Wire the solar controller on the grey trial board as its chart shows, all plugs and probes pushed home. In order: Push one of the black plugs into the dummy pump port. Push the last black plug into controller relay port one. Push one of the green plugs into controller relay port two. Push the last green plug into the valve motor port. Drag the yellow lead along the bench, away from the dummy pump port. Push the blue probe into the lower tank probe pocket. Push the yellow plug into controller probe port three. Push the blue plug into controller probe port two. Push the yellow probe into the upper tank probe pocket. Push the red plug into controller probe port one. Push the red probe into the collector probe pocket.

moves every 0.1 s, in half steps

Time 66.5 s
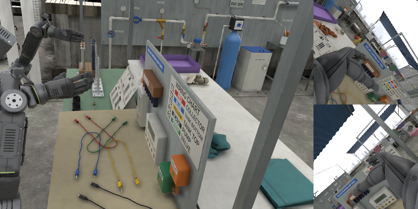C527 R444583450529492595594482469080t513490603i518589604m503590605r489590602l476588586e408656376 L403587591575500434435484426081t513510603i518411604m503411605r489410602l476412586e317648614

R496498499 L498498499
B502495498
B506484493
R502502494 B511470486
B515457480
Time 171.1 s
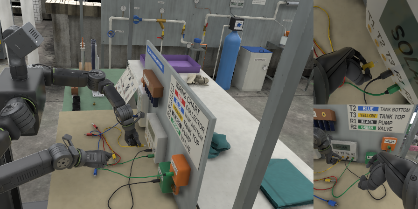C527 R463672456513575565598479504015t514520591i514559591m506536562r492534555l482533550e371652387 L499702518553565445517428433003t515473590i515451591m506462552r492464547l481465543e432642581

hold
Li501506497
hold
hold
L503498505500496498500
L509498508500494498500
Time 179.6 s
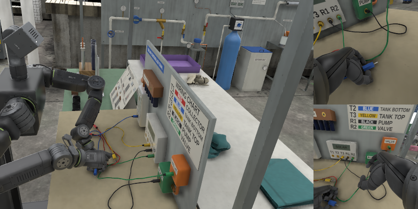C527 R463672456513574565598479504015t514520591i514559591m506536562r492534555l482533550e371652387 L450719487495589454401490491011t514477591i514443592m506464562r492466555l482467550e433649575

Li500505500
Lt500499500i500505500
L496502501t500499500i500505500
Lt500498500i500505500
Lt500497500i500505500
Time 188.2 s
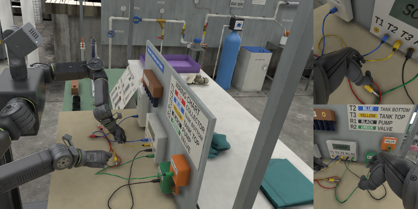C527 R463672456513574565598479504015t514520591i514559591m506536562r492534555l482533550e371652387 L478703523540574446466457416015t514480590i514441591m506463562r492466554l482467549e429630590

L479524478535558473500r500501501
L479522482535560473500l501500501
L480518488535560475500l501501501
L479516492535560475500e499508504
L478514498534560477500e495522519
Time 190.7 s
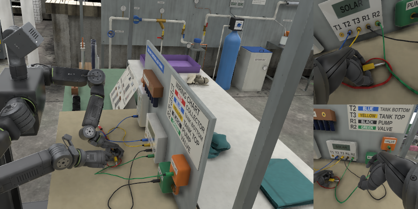C527 R463672456513574565598479504015t514520591i514559591m506536562r492534555l482533550e371652387 L471719512534588467412517456015t514479589i514441591m506463562r492467556l482467550e434639575

Lt500501501
hold
Lt499502502
hold
Lt499502503
Lt500497502i501505500
Lt500497501
Lt500497501i501505500
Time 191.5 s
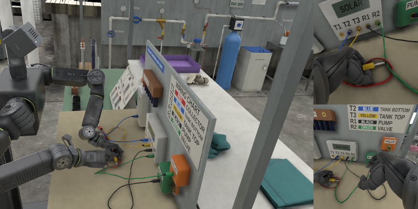C527 R463672456513574565598479504015t514520591i514559591m506536562r492534555l482533550e371652387 L471719512534588467412517456011t515477590i515444591m506463562r492467556l482467550e434639575

L500504502i500505500
Lt499498501i500505500
Lt499498501i500505500
Lt499497501i501505500
Lt499498499i501504498
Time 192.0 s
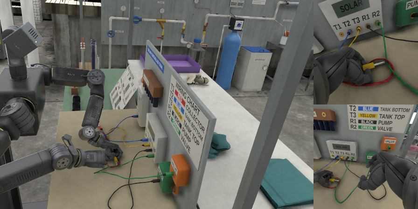C527 R463672456513574565598479504015t514520591i514559591m506536562r492534555l482533550e371652387 L471719512534588467412517455006t516475590i515450592m506463562r492467556l482467550e434639575

Lt500491496i502510494m500500498r500500498l500500498
Lt501484492i503516490m500500497
L498500502t501483492i503516490r500500497l501500498
L498496502m500500497l501500498
L497490506i503516490r500500498
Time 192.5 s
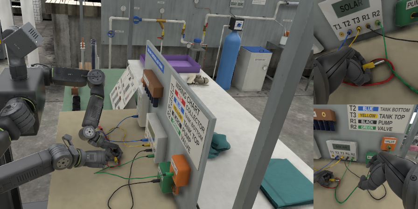C527 R463672456513574565598479504015t514520591i514559591m506536562r492534555l482533550e371652387 L471720512534588467412517455004t516473590i516451591m506463559r492467553l483467548e434640575

L496482511t501483491m500500497r500500498l500500498
L493466515t501487494i502513493r500500498l500500498
L493446517t500492497i501509496m500500497r500500498
L493436515r500500498l500499498
L496438511m500500498r500499498
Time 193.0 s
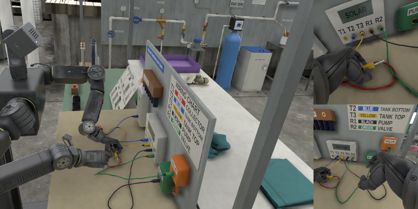C527 R463672456513574565598479504015t514520591i514559591m506536562r492534555l482533550e371652387 L470712515534588467412517456004t515473591i515452592m506463555r492467550l482467545e433634579

L497452506m500499498
L497470504
L498486502
Lr500499499l500499499
hold
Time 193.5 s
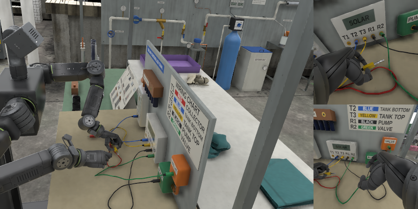C527 R463672456513574565598479504015t514520591i514559591m506536562r492534555l482533550e371652387 L470706515534588467412517456004t515474591i515452592m506462553r492466548l482466544e432629581

hold
hold
L497492518493492503500r499499499
L498484536485484508500
L497474564475470514500
L496466584466462519500
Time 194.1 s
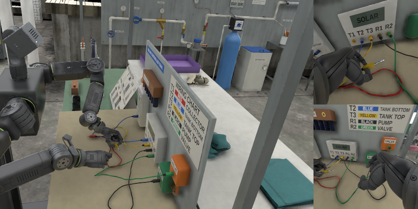C527 R463672456513574566598479504015t514520591i514559591m506536562r492534555l482533550e371652387 L470704522533586462417509445004t515474591i515452592m506462553r491465547l482465543e431628586

L496460597462456522500
L495460603460454524500
L495458603457452525500r500499500e436480605
L495458603457452525500e431478596
L497458603457452525500
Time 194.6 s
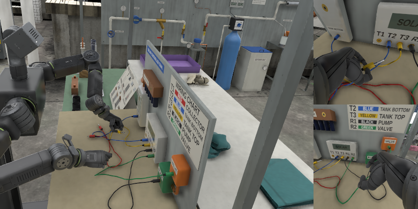C527 R463672456513574566598479504015t514520591i514559591m506536562r492534555l482533550e371652387 L470695542534579449440476424004t515474591i515452592m506462553r491464547l482465543e419625608

L495458603460452524500
L495458603460452524500
L495458603460452524500
L495458603459452526500
L495458603457452525500
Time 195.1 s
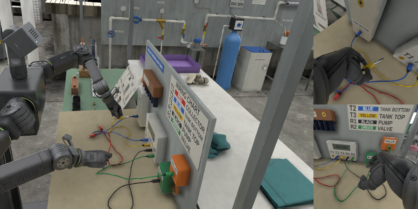C527 R463672456513574566598479504015t514520591i514559591m506536562r492534555l482533550e371652387 L469687562540569440474445420004t515474591i515452592m506462553r491464547l482465543e402623625

L495458603457452525500
L495458603458452523500t500490495i502510494e424502542
L493458600460452524500t501488494i503512492e429500535
L496458599460452524500t501486493i503513491
L503462588464460520500t501485492i503515490
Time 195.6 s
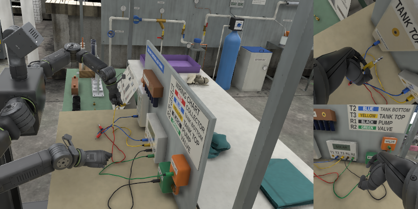C527 R463672456513574565598479504015t514520591i514559591m506536562r492534555l482533550e371652387 L469678583551558436511423438004t515473590i515452592m506462553r491464547l482465543e387623633

L514470573471468517500t501486493i503513491
L528482553482478511500t501485492i503515490
L535490532t501483491i503517488
L533496518t502483490
L525498510
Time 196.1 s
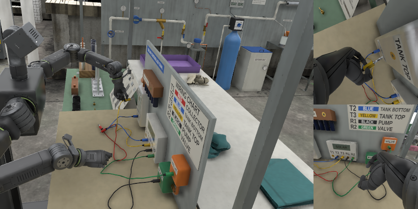C527 R463672456513575565598479504015t514520591i514559591m506536562r492534555l482533550e371652387 L475675592555555437523418448004t516473590i516451593m506462553r491464547l482465543e386624634

L513498504t501485492i503516489
Lt500490495i502511492m500500499r500500499l500499499
Lt500492497i502509495
hold
hold
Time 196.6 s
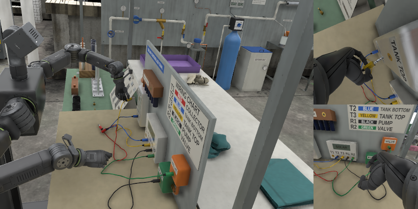C527 R463672456513575565598479504015t514520591i514559591m506536562r492534555l482533550e371652387 L476675592555555437523418448004t516473591i518452593m506462552r491464546l481464542e387624633

Li499509494
hold
L500498502500502500500
L501498504500510502500
L505498507498518502500
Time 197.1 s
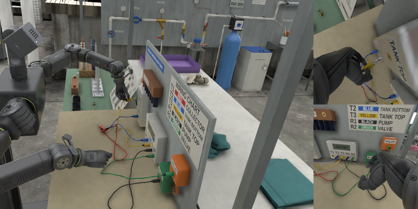C527 R463672456513575565598479504015t514520591i514559591m506536562r492534555l482533550e371652387 L477675593553555435522418447004t515474591i515452592m506462552r491464546l481464542e388624633

L507498509498524502500
L509498510498526502500
L507498509498524502500
L507496507498520502500
L507496507
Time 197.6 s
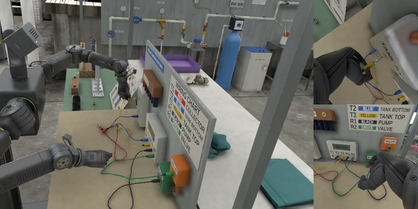C527 R463672456513575565598479504015t514520591i514559591m506536562r492534555l482533550e371652387 L478675594541555427514417446004t515474591i515452592m506462552r491464546l481464542e390625632

L509498506
L513498504500502500500
L515498505
hold
Lt501490495i502510494m500500501
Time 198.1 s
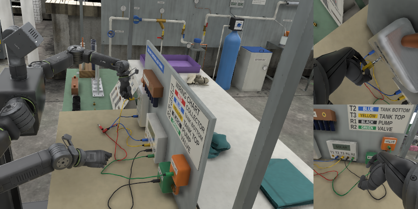C527 R463672456513574565598479504015t514520591i514559591m506536562r492534555l482533550e371652387 L480674595539555426514417446004t514474591i515452592m506462552r491464546l481464542e393626631

Lt503488494i503511493
Lt503486493i503513492
Lt503484491i503514490
Lt504482490i504516489
L496498499t504482489i504517488
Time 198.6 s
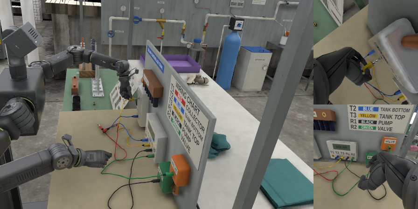C527 R463672456513574565598479504015t514520591i514559591m506536562r492534555l482533550e371652387 L480674595539555426514417446004t514473591i515452592m506462553r491464546l481464542e393626631

L490498498
L480500497
L474498496t502485492i503514491
L476498496t502490495i502509494m500500499e485490506
L484498497t501491495i501508495e496492501
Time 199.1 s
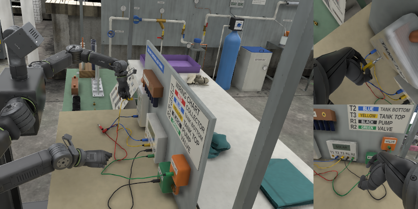C527 R463672456513574565598479504015t514520591i514559591m506536562r492534555l482533550e371652387 L477674594540555426513417446004t516473591i515452592m506462552r491464546l481464542e390626632

hold
hold
hold
L498498500500502500500
hold
hold
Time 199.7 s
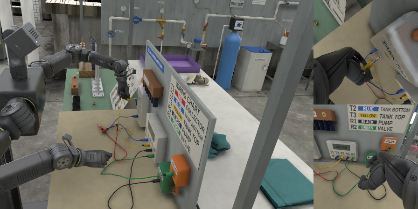C527 R463672456513575565598479504015t514520591i514559591m506536562r492534555l482533550e371652387 L477675594539555426513417446004t516474591i515452592m506462552r491464546l481464542e390625632

hold
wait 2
L500498502500506498500
L504498503501514496500
L505498505499518494500
L506500503499518494500
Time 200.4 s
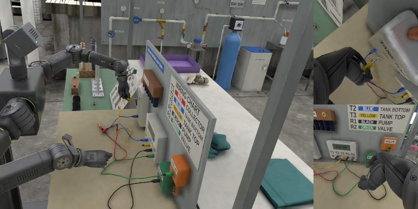C527 R463672456513575565598479504015t514520591i514559591m506536562r492534555l482533550e371652387 L478674594535554424509417445004t516474591i515452592m506462552r491464546l481464542e390625632

L508500503
L510498504
L511498504
L513498504
L511498504
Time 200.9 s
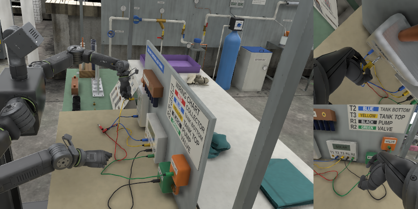C527 R463672456513575565598479504015t514520591i514559591m506536562r492534555l482533550e371652387 L480674595532553422505417445004t516474591i515452592m506462552r491464546l481464542e392626631

hold
hold
hold
hold
L498500500
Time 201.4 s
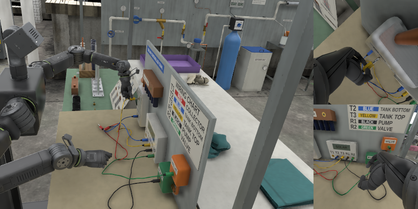C527 R463672456513575565598479504015t514520591i514559591m506536562r492534555l482533550e371652387 L481674595533553422505417445004t516474591i515452592m506462552r491464546l481464542e393626631

L506500501t501489494i502510494m500500501
L513500504t501488494i502511494
L517500505
L515498505
L513498504t502487493i503512493
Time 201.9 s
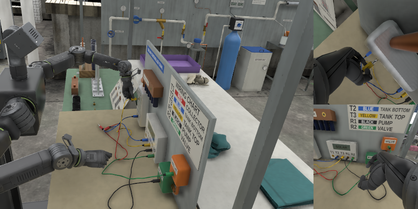C527 R463672456513575565598479504015t514520591i514559591m506536562r492534555l482533550e371652387 L483675596532553422505417445004t515473591i515452592m506462553r491464546l481464542e395626630

L513498504t502485492i503514491
L512498502t503482490i504516489
L510496502t503480488i504518487
L512496502t504478486i505520485
L513498504t504476484i505521483
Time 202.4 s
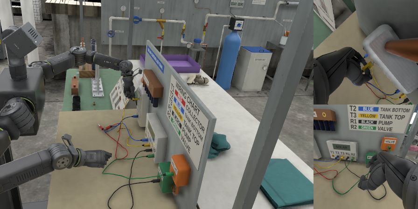C527 R463672456513575565598479504015t514520591i514559591m506536562r492534555l482533550e371652387 L485675596532553422505417445004t515473591i515452592m506462553r491464546l481464542e397627629

L513496504
L514498502
L512496502
L512496502
L512496502
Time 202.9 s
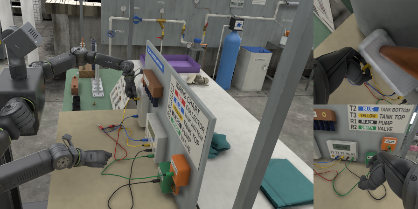C527 R463672456513575565598479504015t514520591i514559591m506536562r492534555l482533550e371652387 L487674597533553422505417445004t515473591i515451592m506462553r491464546l481464542e399627628

L512496500
L514498502
L516496503
hold
L516498503
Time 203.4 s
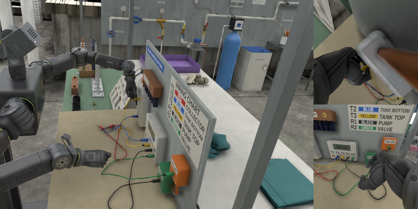C527 R462672456513574565598479504015t514520591i514559591m506536562r492534555l482533550e371652387 L488674597532554422505417445003t513472591i515451592m506462553r491464546l481464542e400627627

L516498503
hold
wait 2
L504498499t503487493i503513492
L494498497t501500500i500501500
L492498497t500501500i500499500
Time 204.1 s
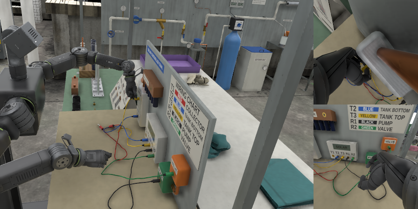C527 R463672457513575565598479504015t514520591i514559591m506536562r492534555l482533550e371652387 L488674597533553422505417445004t513473591i515451593m506462553r491464546l481464542e400627627

L492496499t500502500i500498500
L483488507t500503500i500498500
L464480518t500503500i500497500
L425470526t500507499i499492499m500501503r500501503l500500502
L386470525504502499500t501505499m500500505l501502504
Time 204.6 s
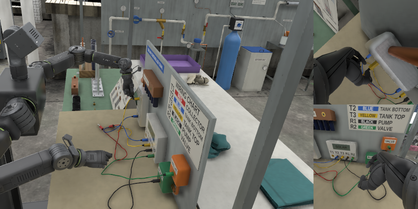C527 R463672456513574566598480504015t514520591i514559591m506536562r492534555l482533550e371652387 L481671599533554422504417445013t512479591i515444592m506463554r491465548l481464543e394626630

L371490507519510493500t501503500m500500505r500502506l501502505e387490546
L376518487537518488500m500500505r500501503l500501503e399498536
L400546469549526484500t501500500m500501504l500502503
L423562461558530481500m499501504r500500502
L440568457560532480500l501501502
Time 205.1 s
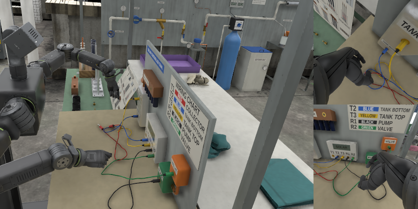C527 R463672456513575565598479504015t514520591i514559591m506536562r492534555l482533550e371652387 L460678597529571436488437424015t514480590i514441592m505464562r492466553l482468548e376626637

L445570456563532478500m500500501
L446570456563532478500r500500502
L446568456561530478500l500500501
L454558462552526480500
L463546467543522483500r500500501
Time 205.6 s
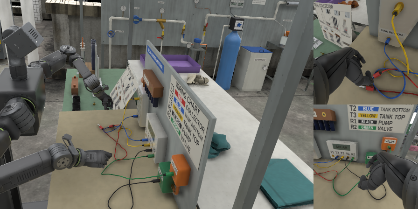C527 R463672456513575565598479504015t514520591i514559591m506536562r492534555l482533550e371652387 L450693589530588464464476410015t514480590i514441592m505463562r492466555l482468550e377629637

L473534477533516487500e532506493
L480526485522512492500
L488514490513508494500
hold
hold
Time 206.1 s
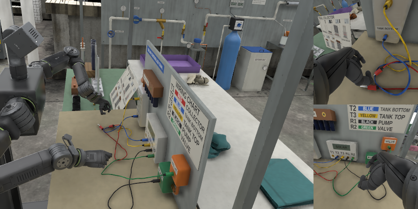C527 R463672456513575565598479504015t514520591i514559591m506536562r492534555l482533550e371652387 L447697587533591474457490410015t514480590i514441592m505463562r492466555l482468550e382631636

L498500500500500500500
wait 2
B496498500
B484494501
B471488501
B463485501
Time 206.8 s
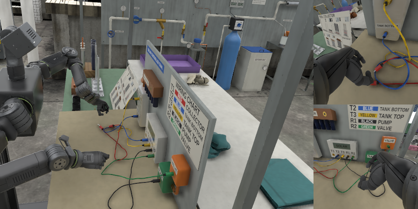C527 R458672454512575565598480504015t514520591i514559591m506536562r492534555l482533550e365652383 L442698584532591473457489410015t514480590i514441592m505463562r492466555l482468550e376631632

B464486501
B475490502
hold
hold
hold
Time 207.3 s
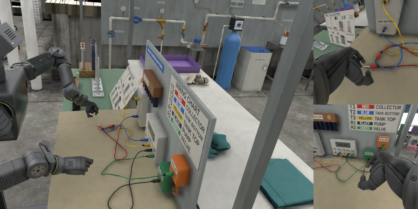C527 R448672446513574566598479505015t514520591i514559591m506536562r492534555l482533550e357652376 L431697576533591474458490410015t514480590i514441592m505463562r492466555l482468550e367631625

hold
hold
hold
hold
hold
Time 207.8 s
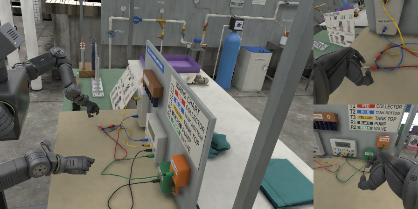C527 R448672446513574566598479505015t514520591i514559591m506536562r492534555l482533550e357652376 L431697576533591474458490410015t514480590i514441592m505463562r492466555l482468550e367631625

hold
hold
hold
L511506504500498498500
L527516509501496496500
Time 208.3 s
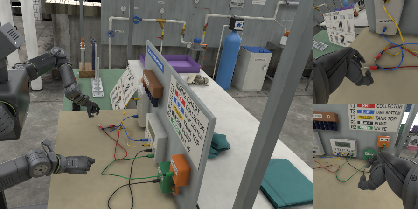C527 R448672446513574566598479505015t514520591i514559591m506536562r492534555l482533550e357652376 L432697577533591474458490410015t514480590i514441592m505463562r492466555l482468550e367631625

L549526513501494494500
L562534517501492494500
L570538518501492492500
L574540519499492492500
L570546518499492492500
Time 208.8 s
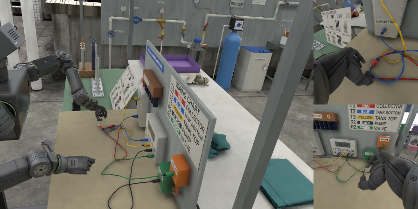C527 R449672446513575565598479505015t514520591i514559591m506536562r492534555l482533550e357652376 L445704580538589476462492408015t514480590i514441592m505463562r492466555l482468550e375634622

L564552517499492492500
L546554514e541526477
L531550509
L515542505
L508532503
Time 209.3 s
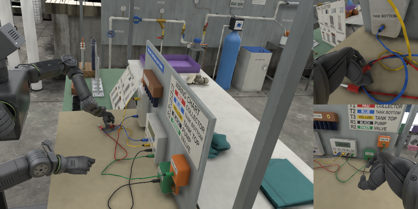C527 R449672446513575565598480505015t514520591i514559591m506536562r492534555l482533550e357652376 L454714582542588477465493407015t514480590i514441592m505463562r492466555l482468550e383639618

L504522503
L502514502
hold
hold
hold
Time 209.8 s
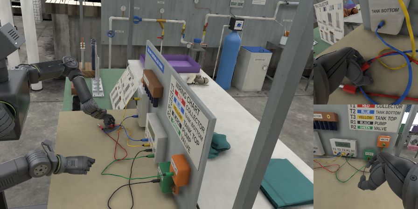C527 R449672446513574566598479505015t514520591i514559591m506536562r492534555l482533550e357652376 L455717583542588477465493407015t514480590i514441592m505463562r492466555l482468550e384640618

hold
Lt501495500i501505500
hold
Lt500496500i500505500
Lt500498500i500505500
Li501505500
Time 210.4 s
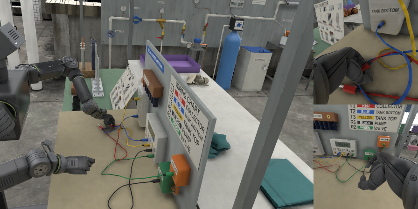C527 R449672446513575566598479505015t514520591i514559591m506536562r492534555l482533550e357652376 L455717583542588477465493407007t515475590i515448592m506463562r492466555l482468550e384640618

Lt500498500i501505500
Lt500497500i501505500
Lt500498499i500503499
Lt501492495i501508494m500500498r500500498l500499498
Lt502485492i503514490m500500497l501500498
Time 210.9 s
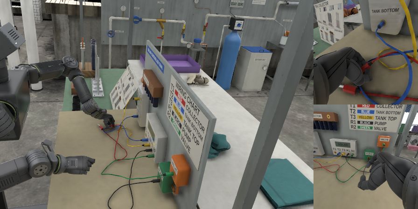C527 R449672446513575566598479505015t514520591i514559591m506536562r492534555l482533550e357652376 L455717583542588477465493407004t515474590i515452591m506463561r492466554l482467549e384640618

L498496500t502484491i503514490r500500497l501500498
L496492499t502484492i503515492m500500497l501500498
L492482497502498502500t502484492r500500498
L485470491503494507500m500500497r500500498l500500498
L476464477504486511500r500500498l500500498
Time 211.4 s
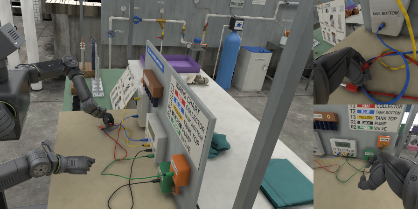C527 R449672446513575565598479505015t514520591i514559591m506536562r492534555l482533550e357652376 L454714582540589479467493406002t515473590i516452591m506463557r492466551l482467546e383639618

Re502498500 L466462460502474514500e539464472
L461470442499464516500t502484491m500500498r500500498l500499498e570440445
L460482436499458516500e591418419
L461492434500454514500e594416405
L460498436500452512500m500499498r500499498l500499499e587426395
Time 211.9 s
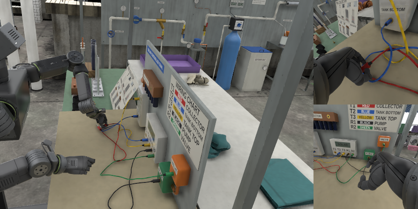C527 R449672446513575565598479505015t514520591i514559591m506536562r492534555l482533550e357652376 L447710570536593488492490401002t515472590i516452591m506463555r492466549l482466544e396628607

L460500436498450512500e575442395
L460502436498450512500e565460398
L461502434498450512500e553470406
L461502432498452512500e546480411
L461502432496452511500t502483491i503517490r500499499l500499499e537486419
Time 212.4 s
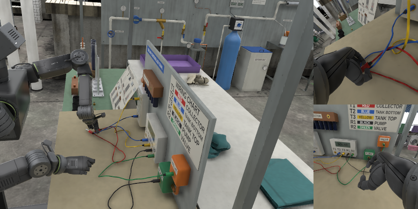C527 R449672446513575565598479505015t514520591i514559591m506536562r492534555l482533550e357652376 L439711557531595498527489404003t515472590i516452591m506462553r492465548l482465543e409619588

L461502432496452513500e532492424
L463504433496452513500e527496430
L463502433496452511500e522494431
L463502433496452511500e520496432
L463502433496454511500e516494434
